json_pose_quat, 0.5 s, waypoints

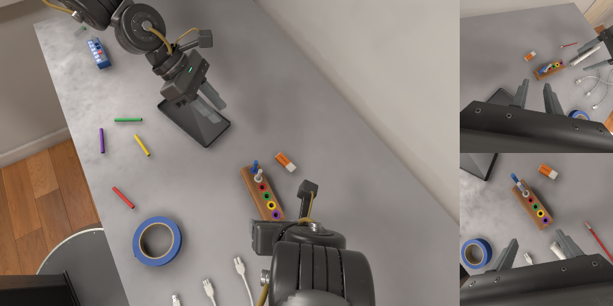R 633 -278 125, 15 33 -93, 80 -59 -8, 76. L 673 -23 195, 34 -58 -74, -76 -63 15, 30. Camera 510 -297 662, 25 34 -91, 81 -58 0
{"right": {"position": [0.633, -0.278, 0.125], "rotation": [0.116, -0.881, -0.436, -0.144], "gripper": 0.076}, "left": {"position": [0.673, -0.023, 0.195], "rotation": [0.214, 0.855, -0.373, 0.290], "gripper": 0.030}}

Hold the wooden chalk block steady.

{"right": {"position": [0.671, -0.263, 0.065], "rotation": [0.161, -0.755, -0.603, -0.203]}, "left": {"position": [0.698, -0.113, 0.117], "rotation": [0.297, 0.698, -0.513, 0.401]}}
